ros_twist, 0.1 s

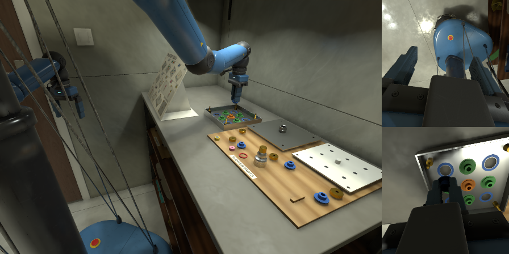R 623 -405 82, 0 0 -100, -75 -67 0, 17. L 243 260 46, 0 0 -100, 25 -97 0, 94. Base. Camera -293 -485 377, 84 29 -46, 33 -94 1

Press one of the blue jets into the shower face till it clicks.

right_twist: {linear: {x: 0.000, y: 0.000, z: 0.000}, angular: {x: 0.00, y: 0.00, z: 0.00}}
right_gripper: {position: 0.000}
left_twist: {linear: {x: 0.000, y: 0.000, z: 0.000}, angular: {x: 0.00, y: 0.00, z: 0.00}}
left_gripper: {position: 0.094}
cmd_vel: {linear: {x: 0.000, y: 0.000}, angular: {z: 0.00}}
